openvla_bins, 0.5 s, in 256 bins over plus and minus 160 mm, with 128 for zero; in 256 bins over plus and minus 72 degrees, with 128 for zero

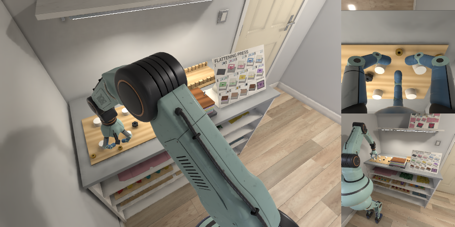R -246 133 751, 0 69 72, -100 -2 1, 33, tips 0 -25 133, 21 12 132, -21 12 133. Base. Head -27 46. Camera 1561, 0 -69 -72

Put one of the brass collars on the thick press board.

126 135 134 128 128 128 60 128 128 128 128 128 128 128 128 128 128 128 128 128 128
